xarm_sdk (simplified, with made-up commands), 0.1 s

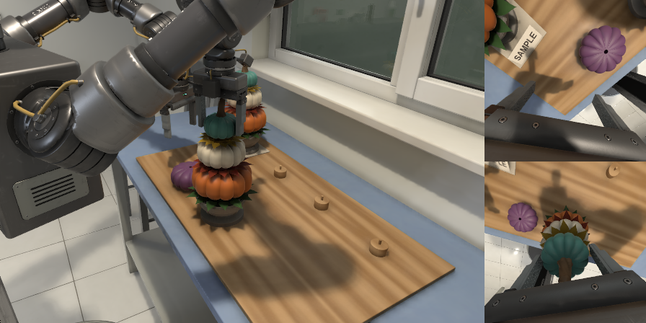R 406 -218 260, 0 0 -100, 24 -97 0, 89. L 506 56 144, 0 -1 -100, -98 -22 0, 110. Base. Camera -135 -777 583, 65 59 -47, 68 -74 2
right.set_servo_cartesian([406.4, -217.9, 259.8, 180.0, 0.1, 14.0])
right.set_gripper_position(687)
left.set_servo_cartesian([505.7, 56.2, 144.0, 179.9, -0.3, -77.5])
left.set_gripper_position(849)
base.move(0.0, 0.0, 0.0)

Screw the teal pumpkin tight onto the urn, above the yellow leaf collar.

right.set_servo_cartesian([407.0, -218.2, 259.3, 180.0, 0.1, 44.7])
left.set_servo_cartesian([505.5, 56.2, 143.9, 179.9, -0.3, -77.5])
